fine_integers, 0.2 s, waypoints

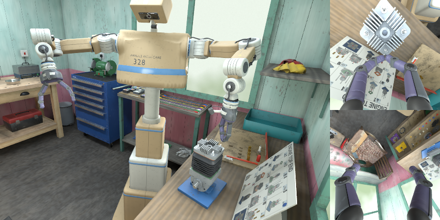R 405 -372 1212, 30 33 -89, -35 91 22, 120, tips 0 -68 146, 0 68 147. L 418 387 1119, 0 -2 -100, -98 -18 0, 0, tips 0 9 146, 0 -8 146. Base. Camera 1174 189 1519, -93 -8 -36, -11 99 6
40454,-37209,121168,-4446,27096,4070,11953,0,-6845,14586,0,6768,14691,41770,38709,111881,24074,-20000,228,19,0,884,14561,0,-796,14604,0,0,0

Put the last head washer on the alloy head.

40448,-37203,121175,-4449,27083,4076,11957,0,-6837,14590,0,6742,14697,41776,38475,111162,23983,-19923,278,54,0,361,14335,0,-102,14282,14,-2,-1
